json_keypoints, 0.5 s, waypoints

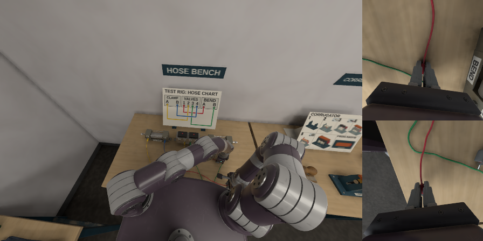R 201 -269 59, 1 0 -100, 100 2 1, 10. L 372 -226 12, 0 0 -100, 97 -25 -1, 11. Base. Camera 17 6 900, 62 7 -78, 12 -99 0
{"right": {"points": [200.2, -269.2, 178.6, 185.8, -269.4, 58.5, 216.2, -268.7, 58.7]}, "left": {"points": [372.9, -226.7, 132.1, 387.1, -230.1, 12.0, 357.5, -222.5, 12.2]}, "base": [0.0, 0.0, 0.000]}

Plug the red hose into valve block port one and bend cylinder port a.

{"right": {"points": [201.9, -267.2, 178.6, 192.7, -268.4, 58.5, 212.7, -267.6, 58.6]}, "left": {"points": [373.1, -219.1, 160.8, 383.3, -220.5, 40.8, 363.6, -216.5, 40.8]}, "base": [-0.1, 0.0, 0.000]}
